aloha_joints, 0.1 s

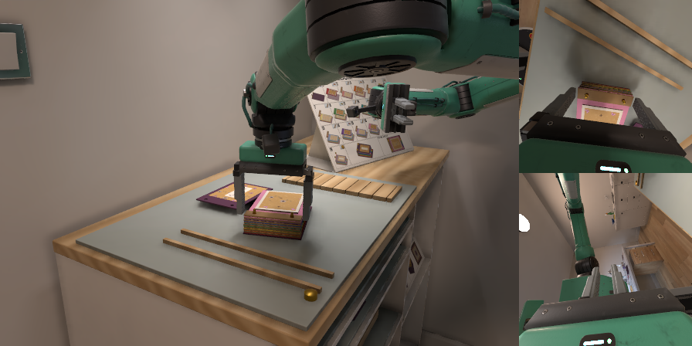R joints 63 35 -78 112 -26 52 6, 375 60 204, -58 81 0, 0 0 -100, 22. L joints 106 69 -120 115 89 -73 -22, 495 378 58, 0 -1 -100, 92 39 0, 110. Torso joints 638. Base. Camera 94 936 335, 59 -76 -29, -79 -61 0
[1.848, 1.202, -2.095, 2.014, 1.550, -1.280, -0.376, 1.00, 1.092, 0.603, -1.359, 1.956, -0.453, 0.901, 0.097, 0.20, 0.638, 0.000, 0.000, 0.000]

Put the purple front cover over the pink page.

[1.862, 1.167, -2.067, 1.981, 1.586, -1.308, -0.407, 1.00, 1.091, 0.603, -1.358, 1.955, -0.453, 0.902, 0.096, 0.20, 0.638, 0.000, 0.000, 0.000]
